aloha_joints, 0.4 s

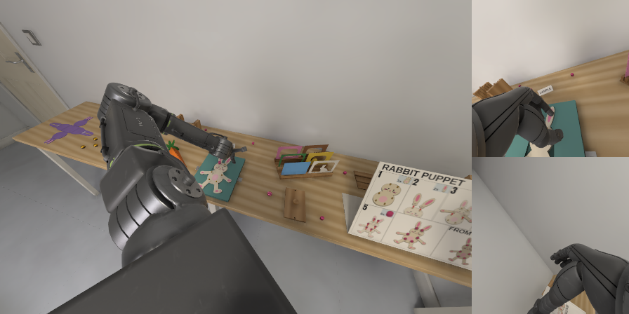R joints 52 72 -23 128 41 -62 129, 540 -279 547, 75 63 -21, 65 -76 5, 81, tips 13 -10 103, 18 89 104, 3 90 105, -11 90 102, -24 88 86. L joints 36 96 -77 116 23 -50 129, 382 510 110, 23 -11 -97, -44 -90 0, 16, tips 13 -20 104, 12 -59 106, 5 -37 62, -8 -34 55, -18 -33 50. Torso joints 758. Base. Head 56 46. Camera 97 67 669, 39 58 -72, 83 -56 0
[0.636, 1.675, -1.349, 2.017, 0.398, -0.874, 2.250, 0.20, 0.013, -0.020, 0.104, 0.012, -0.059, 0.106, 0.005, -0.037, 0.062, -0.008, -0.034, 0.055, -0.018, -0.033, 0.050, 0.915, 1.255, -0.402, 2.239, 0.716, -1.075, 2.250, 1.00, 0.013, -0.010, 0.103, 0.018, 0.089, 0.104, 0.003, 0.090, 0.105, -0.011, 0.090, 0.102, -0.024, 0.088, 0.086, 0.758, 0.000, 0.000, 0.000, 0.978, 0.804]

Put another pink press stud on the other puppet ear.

[0.655, 1.498, -1.295, 2.104, 0.292, -0.842, 2.116, 0.19, 0.013, -0.020, 0.105, 0.012, -0.059, 0.106, 0.005, -0.036, 0.062, -0.008, -0.034, 0.055, -0.018, -0.033, 0.050, 0.914, 1.256, -0.401, 2.240, 0.716, -1.075, 2.251, 1.00, 0.013, -0.010, 0.103, 0.018, 0.089, 0.104, 0.003, 0.090, 0.105, -0.011, 0.090, 0.102, -0.024, 0.088, 0.086, 0.758, 0.000, 0.000, 0.001, 0.976, 0.804]
